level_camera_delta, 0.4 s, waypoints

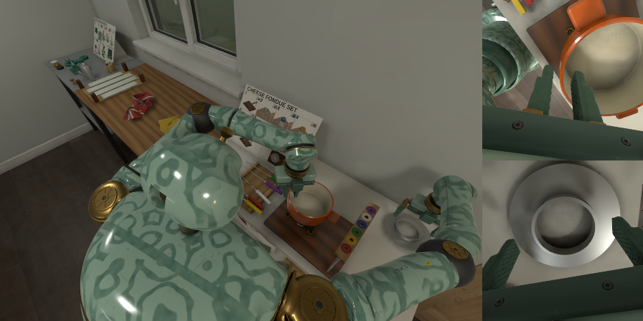R 596 763 358, 1 100 1, 75 0 -66, 110. L 139 613 398, 1 100 1, 100 -1 5, 22. Base. Camera 824, -3 75 67, 100 4 0

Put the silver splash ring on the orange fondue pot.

R498513496501500500501 L483501510500500498540
